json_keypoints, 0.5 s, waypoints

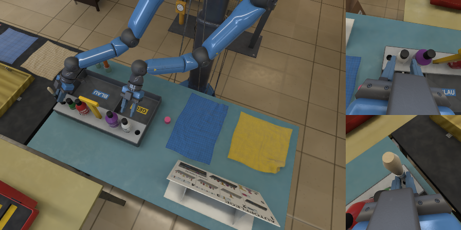R 653 -595 936, 60 -32 -73, -46 -89 0, 16. L 610 -186 1010, 67 -5 -74, -7 -100 0, 41. Base. Camera 973 181 1911, -43 -16 -89, -38 92 2
{"right": {"points": [580.4, -556.7, 1024.1, 660.8, -579.0, 936.1, 644.3, -610.4, 936.2]}, "left": {"points": [530.2, -180.2, 1098.7, 608.3, -216.4, 1009.7, 612.5, -155.2, 1009.6]}, "base": [0.0, 0.0, 0.000]}

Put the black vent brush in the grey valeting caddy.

{"right": {"points": [583.4, -558.7, 1043.7, 655.8, -585.4, 951.3, 646.5, -603.1, 951.3]}, "left": {"points": [534.1, -183.7, 1096.4, 611.9, -219.6, 1007.0, 616.0, -158.4, 1007.1]}, "base": [-0.1, 0.0, 0.000]}
